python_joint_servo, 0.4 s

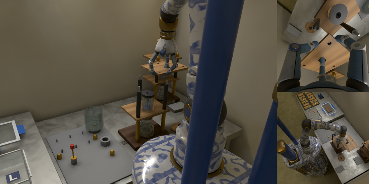R joints 17 12 -9 106 1 59 -37, 445 -175 313, 5 -4 -100, 98 20 4, 62, tips 0 -22 144, 43 21 146, -43 22 146. Torso joints 579. Base. Camera -299 462 676, 75 -51 -43, -55 -84 3
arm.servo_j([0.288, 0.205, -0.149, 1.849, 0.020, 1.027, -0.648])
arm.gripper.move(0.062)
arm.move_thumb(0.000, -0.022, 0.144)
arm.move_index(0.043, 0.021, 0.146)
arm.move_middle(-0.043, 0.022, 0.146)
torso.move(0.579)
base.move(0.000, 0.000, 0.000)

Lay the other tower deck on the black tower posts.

arm.servo_j([0.161, 0.007, -0.072, 1.993, -0.019, 1.078, -0.439])
arm.gripper.move(0.048)
arm.move_thumb(0.000, -0.010, 0.138)
arm.move_index(0.011, 0.009, 0.137)
arm.move_middle(-0.012, 0.010, 0.138)
